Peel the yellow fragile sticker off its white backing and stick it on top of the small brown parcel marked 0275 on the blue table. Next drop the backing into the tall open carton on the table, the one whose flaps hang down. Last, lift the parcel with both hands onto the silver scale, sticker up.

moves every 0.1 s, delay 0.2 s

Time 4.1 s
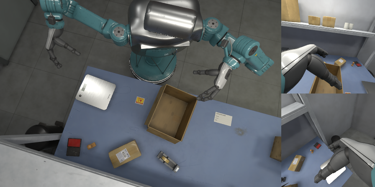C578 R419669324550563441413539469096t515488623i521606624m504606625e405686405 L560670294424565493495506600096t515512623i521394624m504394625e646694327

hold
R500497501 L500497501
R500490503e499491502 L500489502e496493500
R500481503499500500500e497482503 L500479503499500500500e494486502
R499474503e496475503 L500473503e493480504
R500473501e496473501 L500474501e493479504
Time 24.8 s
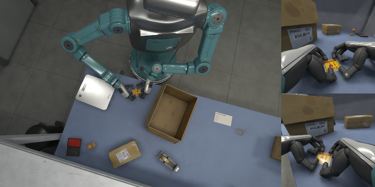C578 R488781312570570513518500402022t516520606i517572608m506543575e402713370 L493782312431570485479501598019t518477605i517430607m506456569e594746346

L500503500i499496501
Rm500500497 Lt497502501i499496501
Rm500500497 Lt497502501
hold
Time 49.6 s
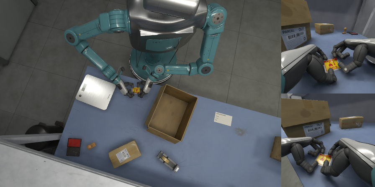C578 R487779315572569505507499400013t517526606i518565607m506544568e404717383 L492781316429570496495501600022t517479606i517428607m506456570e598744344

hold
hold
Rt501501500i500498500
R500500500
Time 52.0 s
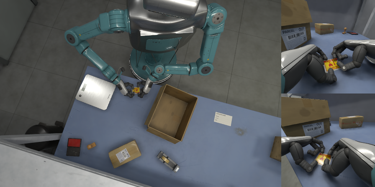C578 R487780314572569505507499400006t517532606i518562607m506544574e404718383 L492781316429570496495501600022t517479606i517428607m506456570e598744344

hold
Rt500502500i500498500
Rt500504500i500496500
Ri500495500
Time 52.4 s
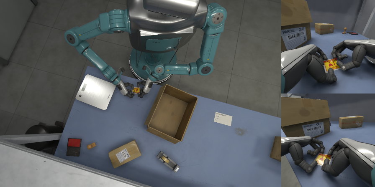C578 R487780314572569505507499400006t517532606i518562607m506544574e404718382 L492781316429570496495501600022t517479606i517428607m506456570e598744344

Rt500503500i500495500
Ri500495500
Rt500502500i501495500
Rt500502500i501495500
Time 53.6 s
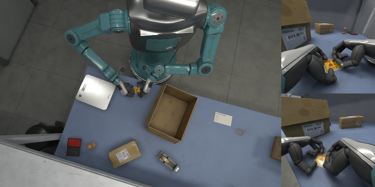C578 R487780314572569505507499400000t518539604i521552607m506544572e404718382 L492781316429570496495500600022t517479606i517428607m506456570e598744345

Ri499492496m500500497
Rt501506497i502491495m500500497
Rt501504498i501494496m500500497
Rt501501500i500497498m500500497
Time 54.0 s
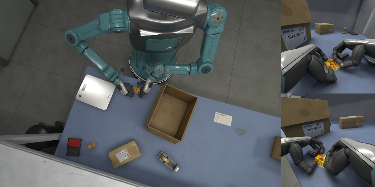C578 R487780314572569505507499400000t518540605i520551608m506544568e404718382 L492781316429570496495500600020t517478606i517430607m506456570e598744345

Rm500500497
Rm500501498
hold
Rt500503499i500496497
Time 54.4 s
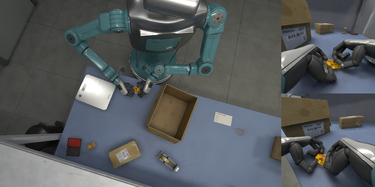C578 R487780314572569505507499400000t518539605i520551608m507544564e404718382 L492781316429570496495500600019t517477606i517430607m506456570e598744344

hold
Lm500500499
Lt499501500i500499500m500500501
Lt499503501i500497501m500500504
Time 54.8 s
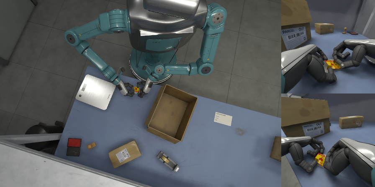C578 R487780314572569505507499400000t518539605i519551608m507545563e404718382 L492781316429570496495500600019t517477606i517430607m506456570e598744344

Li499496501
Lt498503501i499496501
Lt498503500i499496501
hold
hold
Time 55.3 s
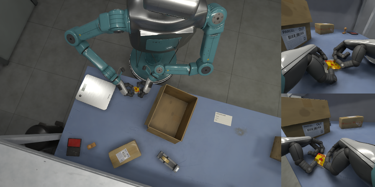C578 R487780314572569505507499400000t518539605i519551608m507545563e404718382 L492781316429570496495500600023t518479606i517427607m506456574e598744344

Lt499501500
Lt499500500i500501500
Lt499497500i500503500m500500498
Lt500496499i501505499m500500497
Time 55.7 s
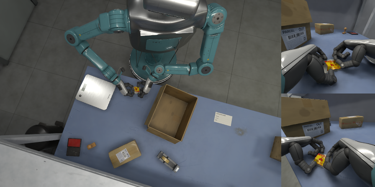C578 R487780314572569505507499400000t518539605i519551608m507545563e404718382 L492781316429570496495501600025t517481606i517426607m506456574e598744344

Lm500500497
L500502500i500501500m500500497
R500500499 Lt499500501i499498501m500500497
R499499499 Lt499501501i499497501m500500497
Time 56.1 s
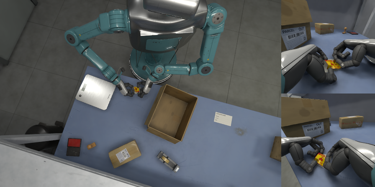C578 R487780314572569505507499400000t518539605i519551608m507545563e404718382 L492782316429570496495500600019t518477605i518431606m506456571e598744345

R498498498 Lt499502501m500500499
R497497498 L501503500i499498501m500500501
R496496498 Lm500500502
R494495499 Lt499502501i499498501m500500502
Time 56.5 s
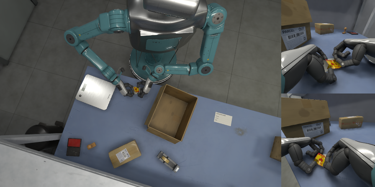C578 R487780314572569505507499400000t518539605i519551608m507545563e404717382 L492782316429570496495500600021t517478606i517429606m506456568e598744345

R493493499 Lm500500502
R492490499 Lm500500502
R491485499 L500503499
R491481500 Lt499501500m500500501
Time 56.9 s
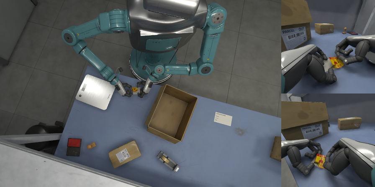C578 R484777313572569505507499400000t518539605i519551608m507545563e402714381 L492781316429570496495501600022t517479606i517428607m506456571e598744345

R492478501 L500502500t499501500i499498501m500500503
R493480502 Lt499501500
R496487501 Li499497501
Lt499501500
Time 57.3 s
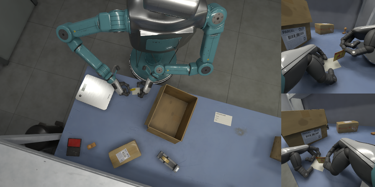C578 R480769313572569505507499400000t518539605i519551608m507545563e399705381 L492781315429570496495501600023t517480606i517427607m506456573e598744345

hold
R500500500 Lt499501501i499498502
R499498497500501500500
R497491488500504500500 L501500500
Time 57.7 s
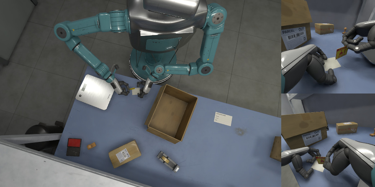C578 R480766313572569505507499400000t518539605i519551608m507545563e398701381 L492781315429570496495501600024t516480606i516426607m506456574e598744345

R494484477500508500500 L501499500
R491477467500512500500 L500497499i500499501
R490473460500514500500 L500495499
R490472457500515500500 L500492500t500500499i500500499
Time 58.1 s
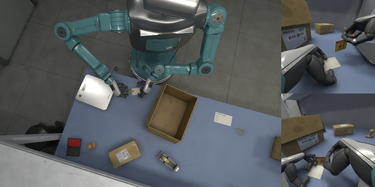C578 R478762307572569499499500400000t518539605i519551608m507545563e398702381 L492781316429571496495500600025t516481607i516425609m506456574e598744344

R492472456500516500500 L500492500i500501499
R494474455500517500500 L500492500
R496476454499518500500 L500494500
R498479453499518500500 L500496500
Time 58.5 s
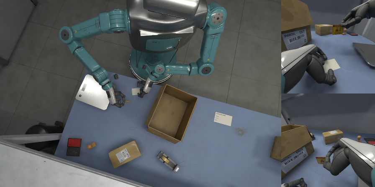C578 R474750288570569483477500403000t518539605i519551608m507545563e401710379 L492778315429571496495500600025t516481606i516425608m506456574e598743344

R501482452500518501500i501495497
R504485452500519501500t501504499i502494496e535530455
R507488453500519500500t501505498i502493495m500500499e539525454 L500501500
R510492453500519500500t501506498i501492495e543521454
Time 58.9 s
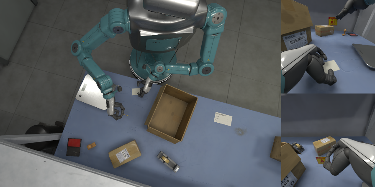C578 R473742267563570466453500412000t518539606i519551608m507545563e411726366 L492776315429571496494500600025t516481606i516425608m506456574e598743343

R513496454500519501500t501507497e547516455
R515498454500519501500i502492494e550510457
R517500454500519501500e551503460
R517503454500519501500e552497461
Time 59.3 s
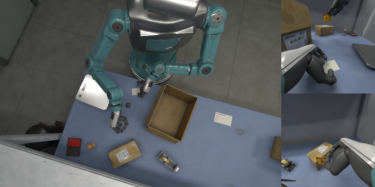C578 R477739247552570451431500428000t517539606i519550608m507545563e428735346 L492777315429571496494500600025t516481606i516425608m506456574e598743343

R517506457500518501500e549493466
R516514465500514501500
R513519474500509500500
R509521484
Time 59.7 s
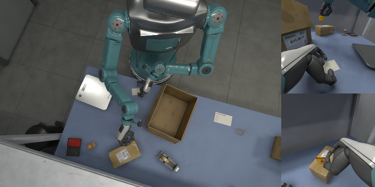C578 R484740228537571440414500448000t517539606i519550608m507545563e450734329 L492777315429570496495500600025t516481606i516425608m506456574e598743343

R505518492500502500500
R502510497t502506497i502493495
R500504500t501503499i501496497
hold
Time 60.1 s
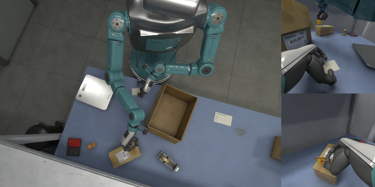C578 R487747221533571438411500454000t517539606i519550608m507545563e459733325 L492777315429570496495500600025t516481606i516425608m506456574e598743343

Rm500500501
hold
hold
R499507499 L499500499501499499500t500504501i500496500
R498514499 L498500498501499498500t499505502i499495501
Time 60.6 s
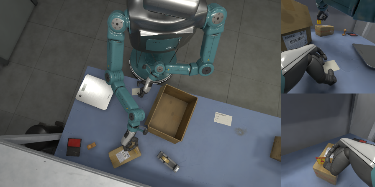C578 R487748221533571437411500454000t517539606i519550608m507545563e459733325 L492777315429570496495500600025t516481606i516425608m506456574e598743343

R496516498 L497501497500499498500
R494513497 L497501497500499498500t500502501
R492511496 L497501497500499498500
R492511495 L497501496500499497500
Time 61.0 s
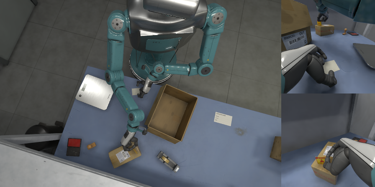C578 R486752221533571438411500454000t517539606i519550608m507545563e460734326 L492777315431572496493500600031t515485608i516421609m506456574e596743343

R492510495 L497500497
R492510496 L498500498500499499500
R494508497 L499500499
R496506498 Le499498497
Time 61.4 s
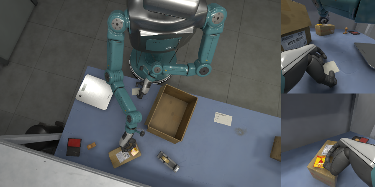C578 R483757219533571438411500454000t517539606i519550608m507545563e459734327 L490777313433574495492500600032t516485608i515420609m506456574e594743342

R498504499
Rt501505498i501495497
Ri501495496
Rt501507497i501494496m500500499
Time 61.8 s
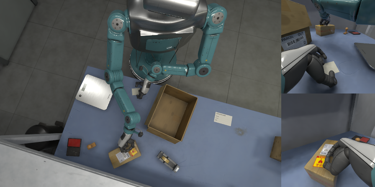C578 R481759218533571437411500454000t518538606i520550607m507545563e459734327 L490777313433574494491500600032t516485608i515420609m506456574e593742342

Ri501493495
Rt502508496
hold
R499502500499500502500t501508496i500493495
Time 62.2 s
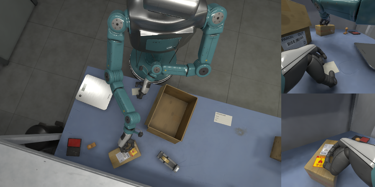C578 R481759218533571437411500454000t518538606i520550607m507545563e459734327 L490777313433574494491500600032t516485608i515420609m506456574e593742342

R500502500498500504500
R500503500497500506500
R500503500497500506500
R500503500498500505500
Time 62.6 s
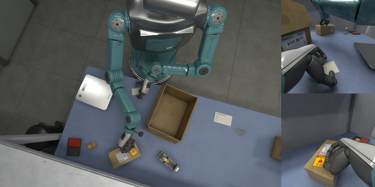C578 R481759218531571436411497454000t518539606i521550607m507545563e459735327 L490777313433574494491500600032t516485608i515420609m506456574e593742342

R500504500499500503500
hold
hold
Rt501506497i500494496
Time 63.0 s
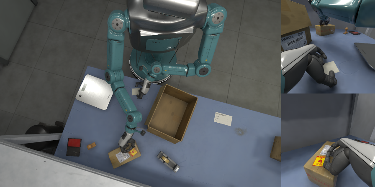C578 R481759218527570434412490454000t518539606i521550607m507545563e459735328 L490777313433574494491500600032t516485608i515420609m506456574e593742342

R499504499t500502499i500498499
Rt500499500i501500500
R499503500t500499500i501501500
Rt500498500i500502501
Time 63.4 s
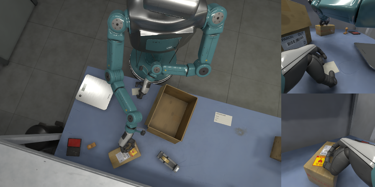C578 R481759218527570434412489454000t518538606i520550607m507545562e459735327 L490777313433574494491500600032t516485608i515420609m506456574e593742342

Rt500497500i500503501
Rt500494500i500508501m500500502
R500502500t499489500i498517500m500499506
Rt498486501i496522499
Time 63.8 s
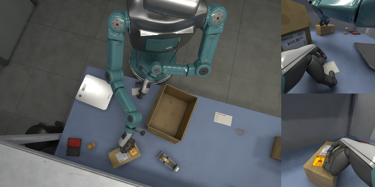C578 R481759218526570434412490454000t518536606i521552607m507545562e459735327 L490777313433574494491500600032t516485608i515420609m506456574e593742342

Rt497485502i496520498m500500506
Rt496486502i496511498m500500506
Rt496490500i499499500
Rt496492500i500494501m500500503
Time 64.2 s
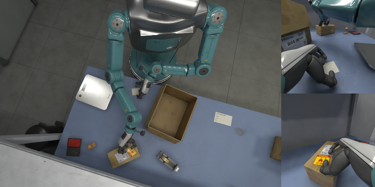C578 R480759218527570434412490454019t519524606i518573607m507544569e459735327 L490777313433574494491500600032t516485608i515420609m506456574e593742342

Rt497495500
hold
Rt498498499
hold
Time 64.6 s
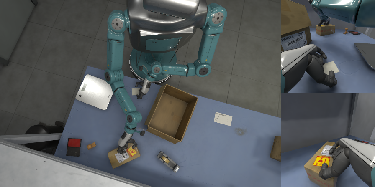C578 R480759218527570434412490454025t517517607i517572607m507544574e459735327 L490777313433574494491500600032t516485608i515420609m506456574e593742342

Rt498499499
Rt499500499
hold
Rt499500499
Rt499501499
hold
Rt499501499
hold
Rt499501499
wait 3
Rt500501500
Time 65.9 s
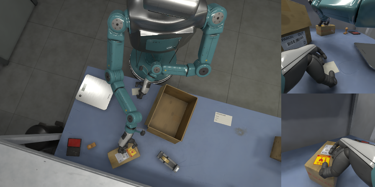C578 R481759218527570434412490454022t518520605i517571607m507544574e459735327 L490777313433574494491500600032t516485608i515420609m506456574e593742342

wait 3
Rt499500500
Rt498500500
R499501500
R498501499
Rt498499501
R498502499
R498502499
